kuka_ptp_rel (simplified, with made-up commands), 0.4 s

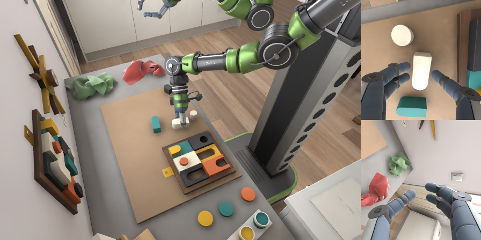R joints 25 -10 141 0 -110 0, 456 -398 1162, 78 -37 -50, 45 -22 87, 17, tips 0 -17 145, 12 16 146, -12 17 147. L joints -47 26 45 -32 -94 -54, 446 -88 827, -1 -2 -100, 26 96 -2, 38, tips 0 28 145, 12 -27 146, -12 -27 147. Torso joints 778. Base. Camera 700 478 1542, -27 -60 -76, -91 42 -1

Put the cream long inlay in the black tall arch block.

R: GRIP(16.8)
L: PTP_REL {A1 0.00, A2 0.13, A3 -0.33, A4 0.01, A5 0.18, A6 0.11}
L: GRIP(25.5)
L: SET_thumb({thumb_x 0.0, thumb_y -6.0, thumb_z -0.1})
L: SET_index({index_x 0.0, index_y 7.5, index_z 0.1})
L: SET_middle({middle_x 0.0, middle_y 8.7, middle_z -0.5})
